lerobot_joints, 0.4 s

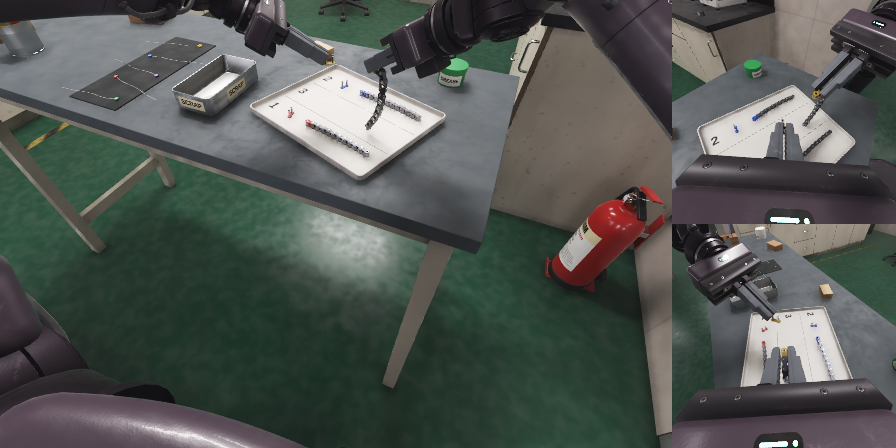R joints 93 -1 -64 51 -61 3 -109, 646 200 958, 29 75 -59, 94 -35 1, 9. L joints -40 130 19 76 9 54 -75, 657 305 946, 42 -71 -56, -86 -51 -1, 3. Torso joints 501. Camera 127 35 1208, 59 27 -76, 41 -91 0
{"right_j1.pos": 93.2, "right_j2.pos": -0.5, "right_j3.pos": -64.2, "right_j4.pos": 51.3, "right_j5.pos": -60.6, "right_j6.pos": 3.1, "right_j7.pos": -109.4, "right_grip.pos": 9, "left_j1.pos": -39.6, "left_j2.pos": 130.4, "left_j3.pos": 19.3, "left_j4.pos": 75.7, "left_j5.pos": 9.4, "left_j6.pos": 54.3, "left_j7.pos": -75.0, "left_grip.pos": 2, "t1.pos": 501.3}

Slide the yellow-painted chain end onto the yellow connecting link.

{"right_j1.pos": 95.4, "right_j2.pos": 5.0, "right_j3.pos": -60.9, "right_j4.pos": 55.5, "right_j5.pos": -69.0, "right_j6.pos": 11.7, "right_j7.pos": -114.0, "right_grip.pos": 0, "left_j1.pos": -48.5, "left_j2.pos": 133.5, "left_j3.pos": 29.8, "left_j4.pos": 66.2, "left_j5.pos": 16.8, "left_j6.pos": 75.6, "left_j7.pos": -77.1, "left_grip.pos": 0, "t1.pos": 500.8}
